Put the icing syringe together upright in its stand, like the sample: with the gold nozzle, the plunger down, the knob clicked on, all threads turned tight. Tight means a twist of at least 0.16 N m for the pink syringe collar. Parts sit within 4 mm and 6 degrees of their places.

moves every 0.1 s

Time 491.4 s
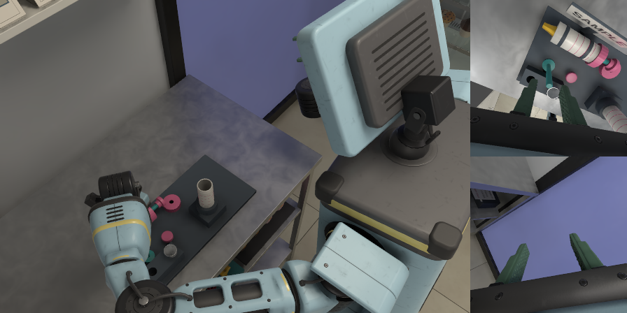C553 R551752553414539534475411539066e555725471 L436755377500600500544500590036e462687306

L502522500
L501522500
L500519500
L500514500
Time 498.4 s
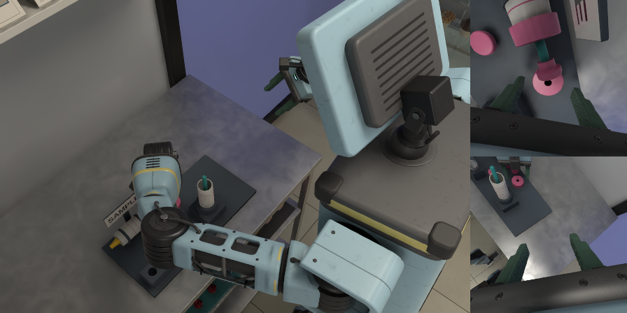C553 R522719455442582503463471588066e592722500 L448782420500600500467500594074e464701350

R470524457484499505500e488515488
R469528460484498507500e493531483
R469533463485498509500
R470534466486498512500
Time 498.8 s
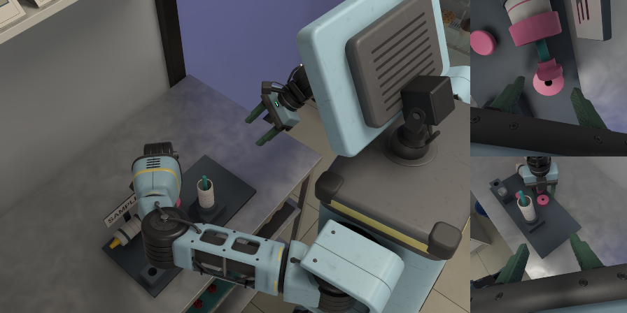C553 R509731438436575484463488592066e588733493 L449782420500600500467500594074e464701350

R471537469486498513500
R473539474488497515500
R474540478489497516500
R476539481490498516500
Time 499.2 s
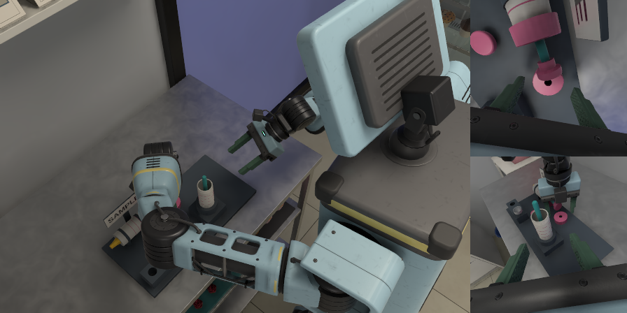C553 R497747426423556469461497592066e596750483 L449782420500600500467500594074e464701350

R479538483491498516500
R484531487493499514500
R488522492495499510500
R493512496497500506500
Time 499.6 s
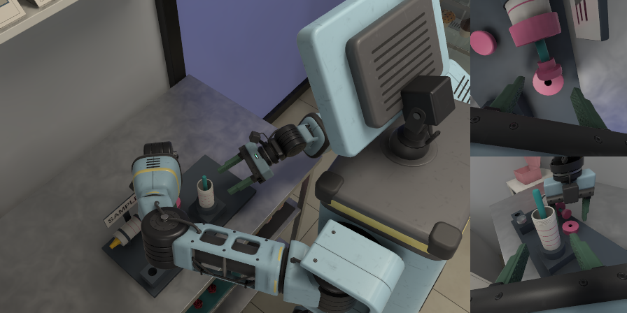C553 R490760420415537462459500591066e603759474 L449782420500600500467500594074e464701350

hold
hold
R500500500 L500509499
L500518499
